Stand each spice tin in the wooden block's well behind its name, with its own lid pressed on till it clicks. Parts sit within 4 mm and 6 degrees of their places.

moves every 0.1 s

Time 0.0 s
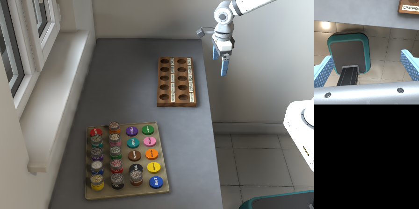C538 R563721596500600500486500599110e637617564

hold
B500500497
B500500487
B501500473
R500500501 B501500456
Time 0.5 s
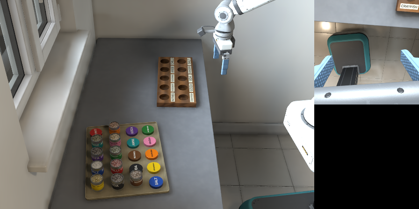C538 R564721599499600500488500599110e637617565

B502500440
R501500501 B502499425
R501500501 B502499411
B502499400
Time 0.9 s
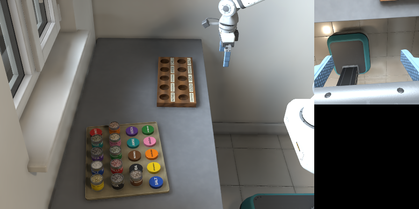C538 R571721615499600500503500600110e638617570

B503498392
R501500500500501500500 B503497387
B504496384
B502497388
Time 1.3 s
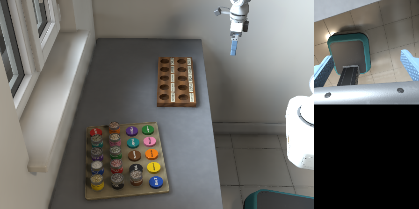C538 R586721637499600500527500596110e641617577

R500499499 B502495394
B502493406
R499501502 B502493415
B500493428
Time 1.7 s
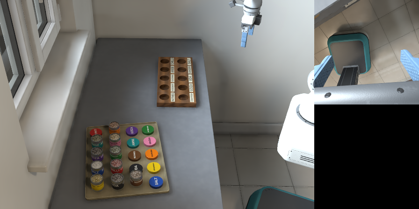C538 R600722651500600500543501590110e645617583

R501498497 B501491445
R499501501500499500500 B501490463
R498501501 B502490479
B509490497
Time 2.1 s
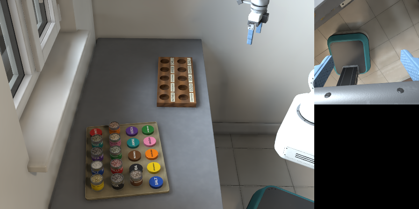C538 R609721656499600500550500586110e647617585

R499499499 B519490519
B528491547
R496501499 B536493574
B542496598
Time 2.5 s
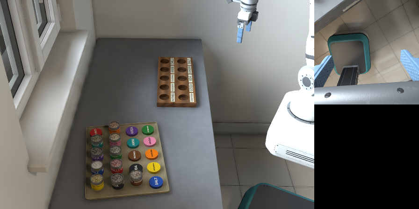C538 R594721659499600500547500588110e638617589

B546498616
R498500500 B549500627
R499500499500499500500 B548502630
B545504623
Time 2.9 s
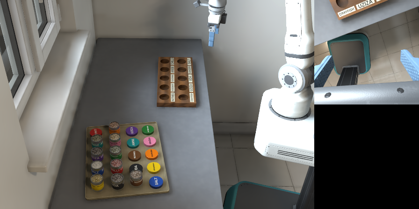C538 R559721651499600500527500596110e617617591

B540506610
B531507590
B521509563
R502500501500501500500 B510512530
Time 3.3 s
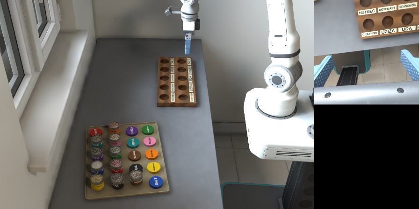C538 R533721636500600500507500600110e600617589

R503499501
R503499502
hold
hold
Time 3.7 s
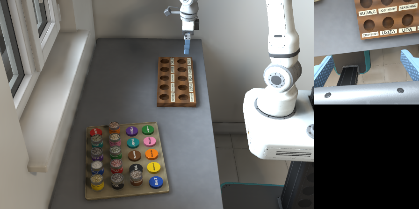C538 R533721637500600500508500600110e598617589

hold
hold
R494500489500501500460 B500500500
R486501477500502500460
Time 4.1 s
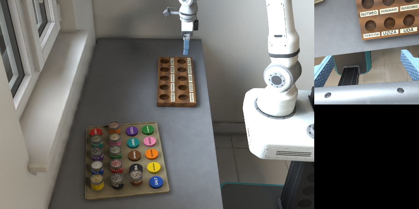C538 R531721634499600500509500600109e598617589

R478502463501503500460
R474504455500503500462
R472506451500504500500
R470509450500505500500
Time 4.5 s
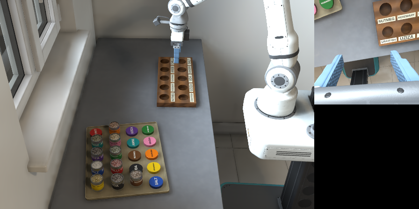C538 R520723615500600501514499599072e595617585

R470512450500505500500
R471515451499504500500
R472521453499504501500
R473525454499505501500
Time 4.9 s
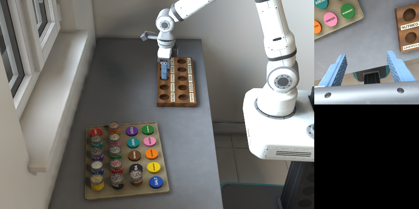C538 R510729598500600500520499598066e585619581

R474529456500505501500
R475534459500505500500
R478540463499504500500
R480544467499504501500
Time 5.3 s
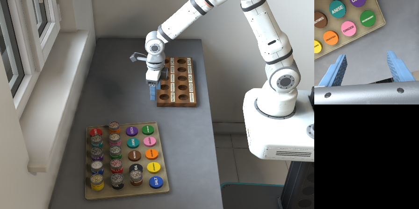C538 R499746579500600500527500596066e571626576

R484548472499505501500
R487552477500505501500
R489555482500505500500
R492556486500504500500
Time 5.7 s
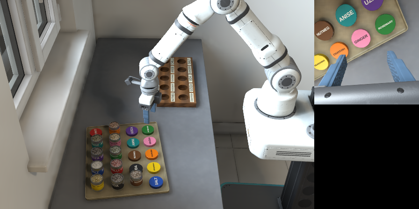C538 R493767569501600501534499594066e555637572

R495554491499504501500
R497549495499505501500
R498537497500504501500
R499526498500503500500
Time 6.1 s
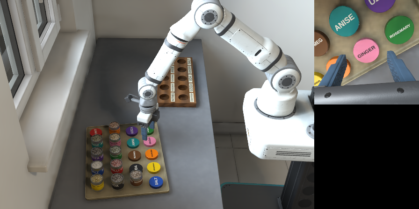C538 R492786567500600500539500592066e543649570

R500514499500502500500
R500507501
hold
hold
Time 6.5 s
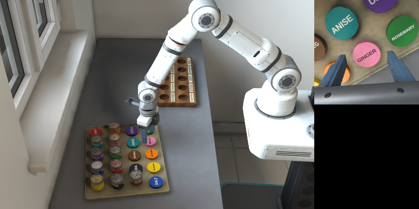C538 R492789567500600500541500591066e541652570

hold
hold
R502505499
R504510499
R503514499
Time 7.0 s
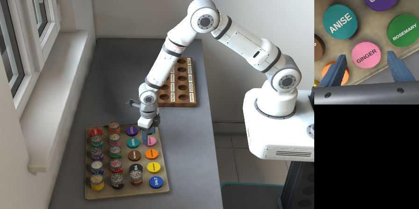C538 R492792567500600500541500591066e540653570

R502514499
R501511499
R500507500500500501460
R500504500500500501460
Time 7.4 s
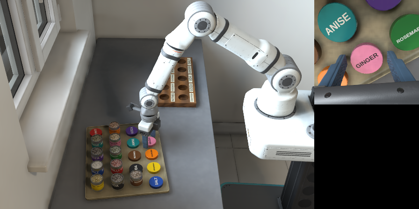C538 R493796567500600500541500591066e538656569

R501503500500500500460
R500501500500500500460
R500500500500500500460
R500500500500500500490
R500500500500500500490
R500500500500500500490
hold
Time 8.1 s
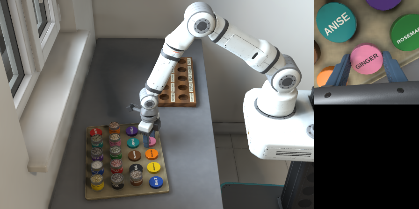C538 R493796567500600500541500591052e537656569

hold
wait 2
R498488500
R494475500
R483463498
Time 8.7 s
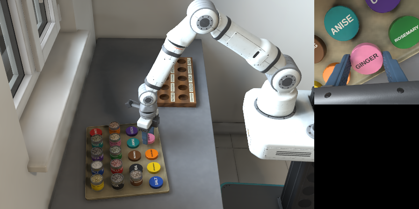C538 R491790567500600500541500591052e539653569

R470461497
R456468495
R449479495
R447489494
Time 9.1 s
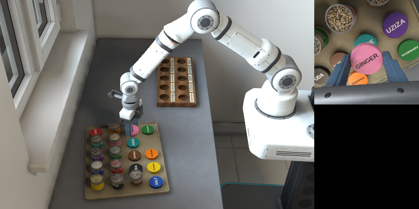C538 R475778565500600500541500591052e540653569

R451495495
R462498496
R474499497
R485500498
